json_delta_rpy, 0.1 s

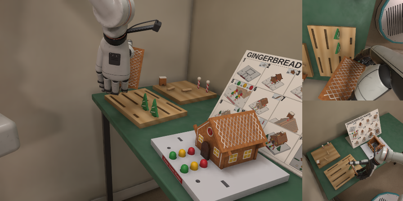R 596 -63 981, 76 59 -26, -28 -6 -96, 136, tips 24 -18 174, 32 151 173, 5 146 174, -18 162 165, -40 159 138. Base. Camera -12 -637 1181, 74 55 -37, 61 -80 3

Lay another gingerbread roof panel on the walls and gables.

{"arm": {"position": {"x": -3.8, "y": -12.2, "z": -1.6}, "rotation": {"roll": -3.8, "pitch": 0.0, "yaw": 2.2}, "grip": 0.96}}
